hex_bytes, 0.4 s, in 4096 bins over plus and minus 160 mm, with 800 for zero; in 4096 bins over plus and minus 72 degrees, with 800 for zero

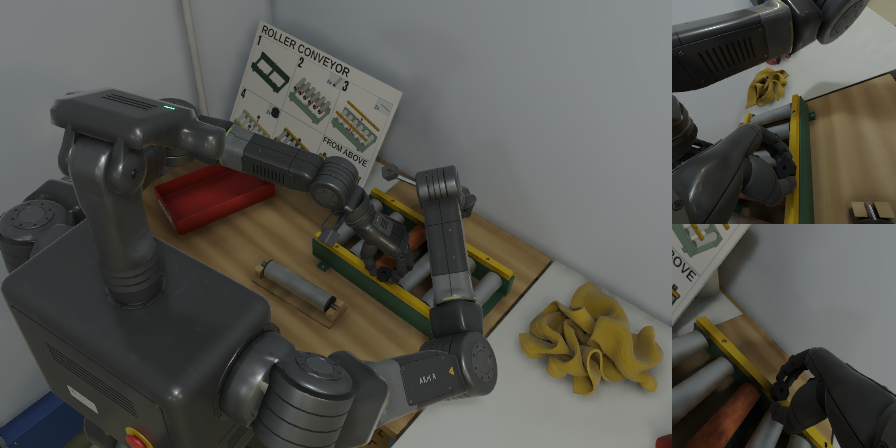R 223 944 886, 0 100 1, 50 0 87, 29, tips 16 25 124, 25 69 125, 6 70 125, -10 41 61, -22 39 55. L 101 945 756, 0 100 0, -97 0 26, 21, tips 14 -29 124, 23 -64 125, 6 -65 125, -10 -41 57, -22 -41 52. Base. Camera 1026, 1 73 68, 100 -1 0

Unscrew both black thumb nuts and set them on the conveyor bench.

8147FE8017FC7FDB77C517FD8168017F57B78018007C080180080081E7FE8038288008017F481280448CED57E98DA85280E79B82580779282F8017F67F4800800800800800800
